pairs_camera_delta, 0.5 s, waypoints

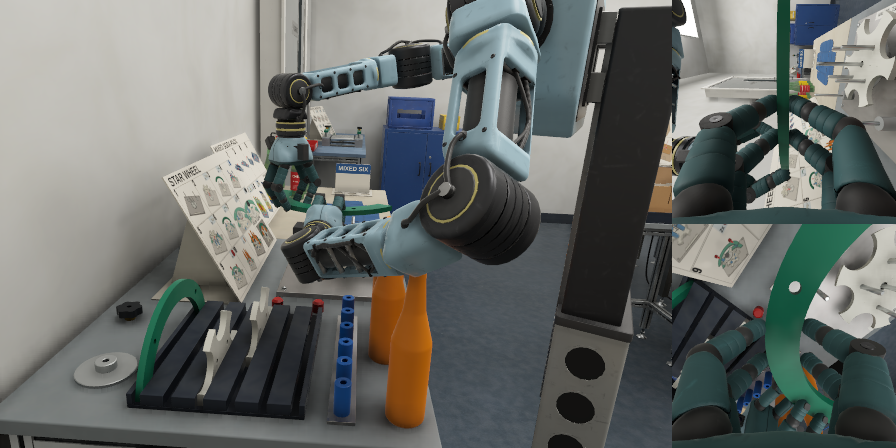R -92 -48 967, -1 96 29, 78 -17 60, 29, tips 19 -22 131, 19 23 131, -19 24 131, -19 -23 131. L -8 -23 914, 15 -31 94, -3 95 32, 3, tips 19 9 130, 19 -10 130, -19 -9 131, -19 10 130. Base. Camera 426, 4 -96 -29

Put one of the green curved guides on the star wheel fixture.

R: position x=+0 y=+4 z=+1 rotation rx=-0.1 ry=-0.1 rz=+0.0 grip=-20 thumb thumb_x=+0 thumb_y=+26 thumb_z=-12 index index_x=+0 index_y=-39 index_z=-21 middle middle_x=+0 middle_y=-39 middle_z=-21 ring ring_x=+0 ring_y=+38 ring_z=-21 | L: position x=+0 y=-1 z=+0 rotation rx=+0.1 ry=+0.0 rz=+0.1 grip=-3 thumb thumb_x=+0 thumb_y=-18 thumb_z=-10 index index_x=+0 index_y=+27 index_z=-17 middle middle_x=+0 middle_y=+29 middle_z=-19 ring ring_x=+0 ring_y=-27 ring_z=-18 | base forward=+0 left=+0 turn_left=+0.0
